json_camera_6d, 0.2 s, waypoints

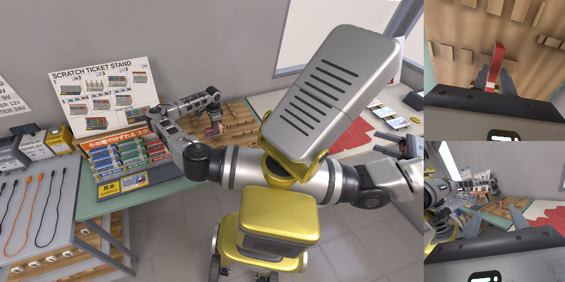R 577 0 717, -87 -34 34, 48 -67 57, 60. L 12 -76 1100, 4 66 75, -31 -71 64, 28. Base. Camera 852, -3 -66 -75
{"right": {"position": [0.577, 0.000, 0.717], "rotation": [-0.035, -0.661, -0.750, 0.485, -0.667, 0.565], "gripper": 0.060}, "left": {"position": [0.012, -0.076, 1.100], "rotation": [-0.951, 0.254, -0.176, -0.307, -0.707, 0.638], "gripper": 0.028}, "base": [0.000, 0.000, 0.000]}

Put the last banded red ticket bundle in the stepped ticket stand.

{"right": {"position": [0.578, 0.000, 0.717], "rotation": [-0.035, -0.661, -0.750, 0.485, -0.667, 0.565], "gripper": 0.060}, "left": {"position": [0.012, -0.076, 1.100], "rotation": [-0.951, 0.254, -0.176, -0.307, -0.706, 0.638], "gripper": 0.000}, "base": [0.000, 0.000, 0.000]}
